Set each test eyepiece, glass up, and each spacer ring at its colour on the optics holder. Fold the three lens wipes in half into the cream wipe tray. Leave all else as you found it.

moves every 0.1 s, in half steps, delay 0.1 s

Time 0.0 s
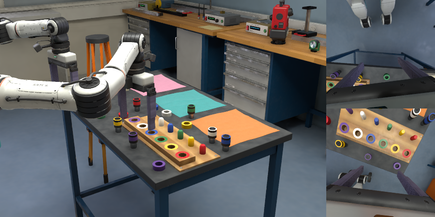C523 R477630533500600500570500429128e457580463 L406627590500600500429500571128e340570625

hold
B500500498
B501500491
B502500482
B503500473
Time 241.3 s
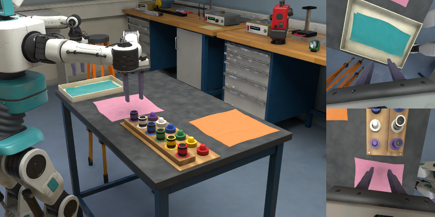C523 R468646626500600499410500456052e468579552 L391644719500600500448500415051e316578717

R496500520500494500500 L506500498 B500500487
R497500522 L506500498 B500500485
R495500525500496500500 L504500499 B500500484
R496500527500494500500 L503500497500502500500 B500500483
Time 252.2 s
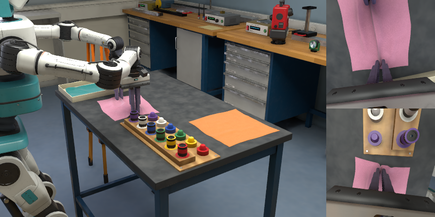C523 R468662628500600500411500455010e453595555 L445662673500600500411500455010e381587711

R502506499500500500495 L501506502500500500495
R502508499500500500495
L501508502
R499506498
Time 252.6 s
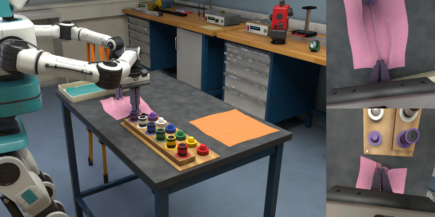C523 R468662628500600500411501455003e453595555 L445662673501600500411501455004e381587711

hold
hold
hold
hold
hold
L501506502
hold
L501508502
hold
hold
hold
hold
R500508500
hold
R500506500
hold
hold
L501506502
hold
L501508502
hold
hold
hold
hold
hold
hold
hold
hold
L501506502
hold
L501508502
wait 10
L501506502
hold
L501508502
hold
hold
hold
hold
hold
R500500500499500503500 L501502502499500503500
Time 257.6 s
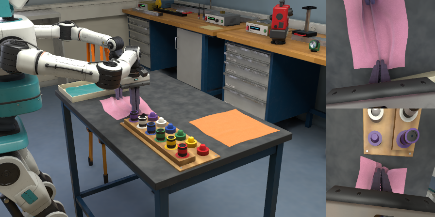C523 R468662628500600500411501455003e453595554 L445662673500600500411501455004e381587711

R499494498 L501496502499498503500
R500486500 L501488502
R499476498 L499476503
R502468499 L501468502
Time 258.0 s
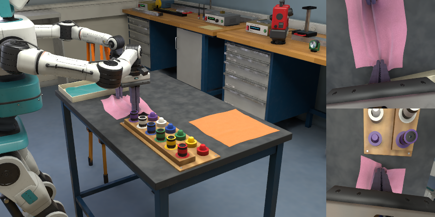C523 R468659628499600500411499455003e454594555 L445659673499600499411499454003e381586711

R502464499 L501466502
R500464500 L500466500
R499466498 L500464500
R502464499 L500462500
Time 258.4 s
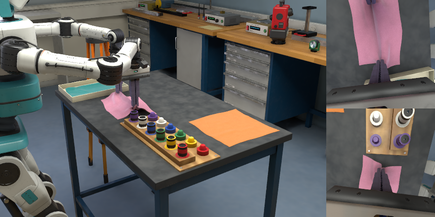C523 R468651628499600500411500455003e454590555 L446651673500600499411499454003e381582712

R502464499 L498464501
R500464500 L498466501
R503464501498496501500 L496464499500496500500
R510464505498484501500 L488464495500486500500
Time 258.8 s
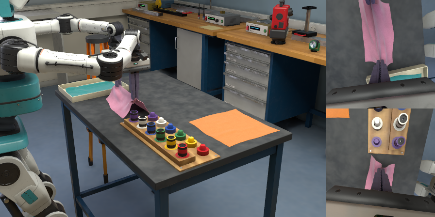C523 R468643628499600500411499454003e455586556 L445643673500600499412500453003e381578712

R520464510500474500500 L482464491500476500500
R523464512500472500500 L479466486501470502500
R520464510499472498500 L479464481501470502500
R520466508499470498500 L478464478501470502500
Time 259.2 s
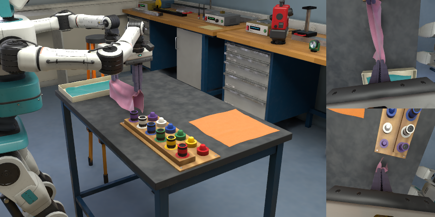C523 R472635631499600499423499437003e455582560 L441635670500600499423499436003e380574713

R519466507500470500500 L479466473500470500500
R518468505500472500500 L481468466500472500500
R517470501499472498500 L481470462501472502500
R514474498499470498500e499476504 L482474457501472502500
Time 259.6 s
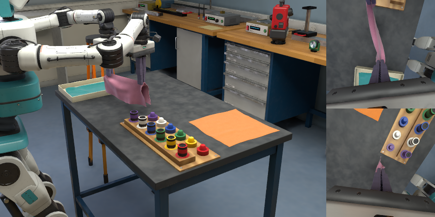C523 R476628632500600499439499421003e455577562 L437628663500600500439500421003e380570712

R513476494500470500500e499470498 L483478453500470500500
R511482490500472500500e499476492 L483482449500470500500
R510486491500472500500 L484484444501472502500
R509490489499470498500 L485490442501472502500
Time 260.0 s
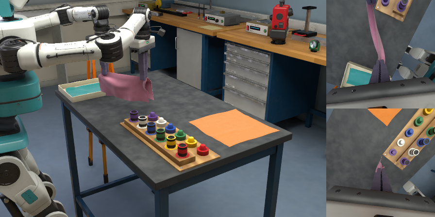C523 R479624630499600499458499409003e455572562 L433624651500600500459500409003e384567707

R506494487499470498500 L487494441498470501500
R505496488500472500500 L489498440498470501500
R505500488500472500500 L489498440500472500500
R503500491500474500500 L491500446500474500500
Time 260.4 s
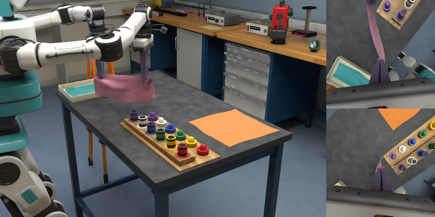C523 R480623628500600499480499402003e455572559 L431623638500600500480500402003e388565700

R502500493500478500500 L494500454500478500500
R501500496499484498500 L495500466498484501500
R501500496499490498500 L497500478498490501500
L498500488
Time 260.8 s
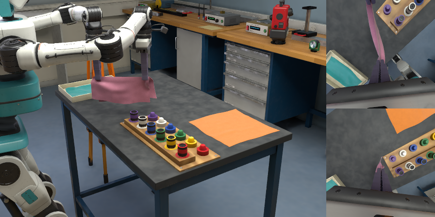C523 R480623626500600499493499400003e455572558 L430623630500600499493499400003e391564694

R500500500500498500500
hold
hold
hold
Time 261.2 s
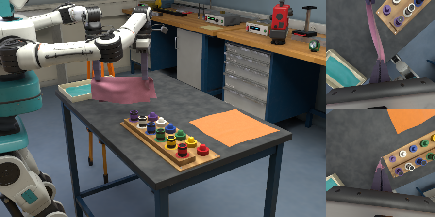C523 R480623626500600499494499400003e455572558 L430623630500600499493499400003e391564694

B500500505
B500500516
B500500529
L499500503500498500500 B500500542
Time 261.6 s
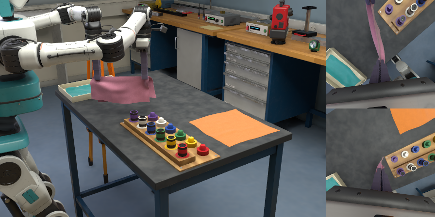C523 R479623633500600500498500400003e457572563 L429623634500600499498499400003e387564696

R501500502 L499500503 B500500553
L499500503 B500500561
R499500503 B500500568
L498500501 B500500572
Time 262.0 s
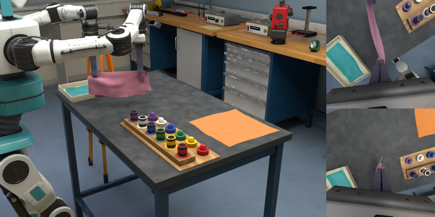C523 R471623658500600499516499401003e462572586 L421623650501600499517499401003e368564704

B500500574
B500500573
B500500570
B500500564
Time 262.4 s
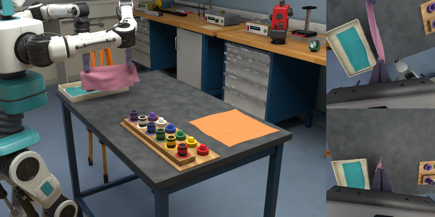C523 R454623686500600499538499408003e462572614 L408623667501600499539499408003e345564708

B500500556
B500500546
R502500499 B500500535
B500500523
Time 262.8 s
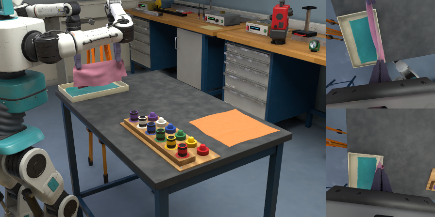C523 R441623702501600499551499414003e459572632 L398623677501600499552499414003e329564708

R504500499 B500500510
L501500497
hold
hold
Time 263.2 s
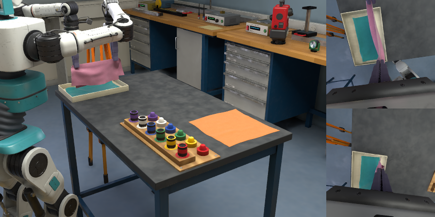C523 R439623704500600499553499415003e459572634 L397623678501600500553499415003e328564707

R500500500
L500500500
hold
hold
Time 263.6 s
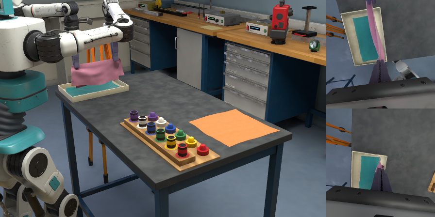C523 R439623704500600500553499415003e459572634 L397623678501600500553499415003e328564707

R500500500 L500500500
hold
hold
hold
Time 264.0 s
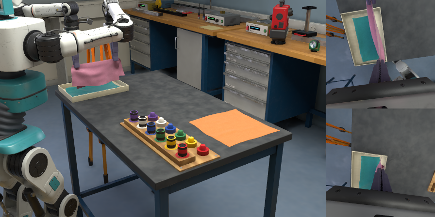C523 R439623704500600499553499415003e459572634 L397623678501600500553499415003e328564707

hold
hold
hold
hold
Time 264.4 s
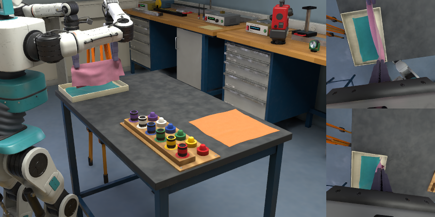C523 R439623704500600499553499415003e459572634 L397623678501600500553499415003e328564707

hold
hold
hold
hold
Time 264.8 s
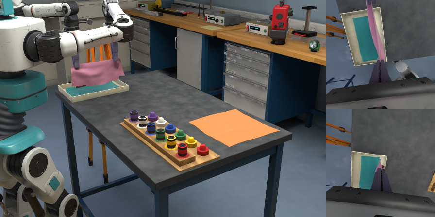C523 R439623704500600499553499415003e459572634 L397623678501600500553499415003e328564707

hold
hold
hold
hold
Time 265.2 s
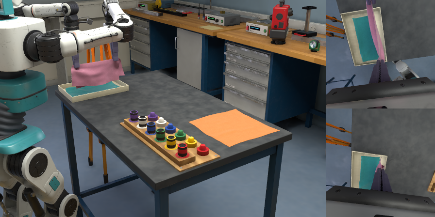C523 R439623704500600499553499415003e459572634 L397623678501600500553499415003e328564707

hold
hold
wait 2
R500506500 L500504500
R500512500 L498510501500502500500
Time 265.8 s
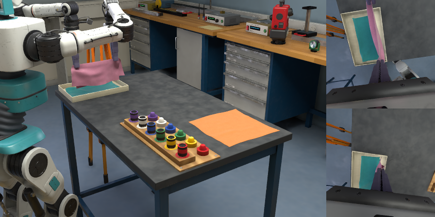C523 R439623704500600500553499415003e459572634 L397623678501600500553499415003e328564707

R498518501 L496518501
R497522503 L496524501501500502500
R496526506 L494526502
R494526506 L495524504
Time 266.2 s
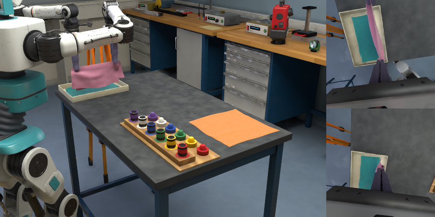C523 R439627704500600500553499415003e459575634 L396627678500600500553500415003e327567708

R492524509 L492524507
R491520511 L489522510
R488520516 L488518514
R485518519 L487518517
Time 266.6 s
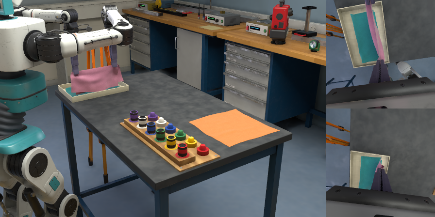C523 R437632706500600499553499415003e457577636 L394632680500600500553500415003e325569710

R486518521 L485518519500498500500
R488518521 L485518519
R489518518 L487518519
R489518518 L489518518
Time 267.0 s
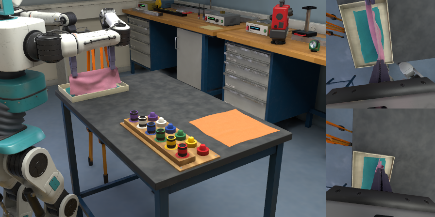C523 R434636711500600499553499415003e454578640 L391636684500600500553500416003e321571712

R489520518500498500500 L488520516497500499500
R489520518497498499500 L488520516
R491520518497500497500 L489520518496500499500
R491520518497500497500 L491520518496500499500
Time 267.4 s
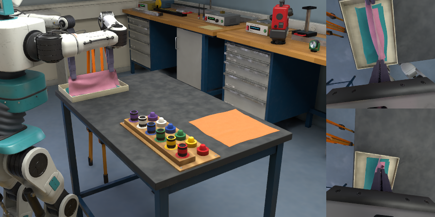C523 R431641715501600498553498415003e449580644 L389641688501600499553498415003e316574714

R491520518497500497500 L490520516497500497500
R488520516 L488520516497500497500
R488520516497500497500 L488520516495500497500
R491520518497500497500 L488520516
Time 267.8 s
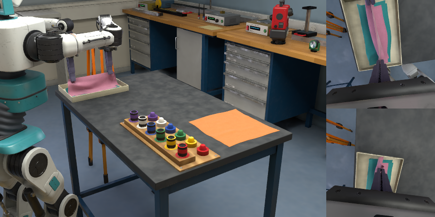C523 R429645718503600495553495415003e443581649 L386645692503600496553495415003e311578715

R489520518497500497500 L489520518496500499500
R491520518 L488520516495500497500
R489518518497500497500 L488520516
R489518518 L489520518497500499500
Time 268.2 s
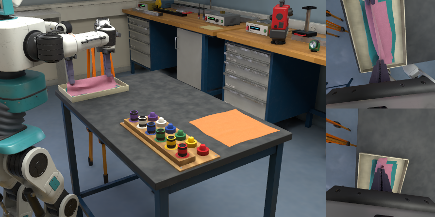C523 R426650722504600492553491415003e435582654 L384650695505600492553491416003e307581716

R489518518497500497500 L489520518496500499500
R491520518 L489520518495500497500
R492518520497498497500 L490518516
R493516517 L490516516497500499500
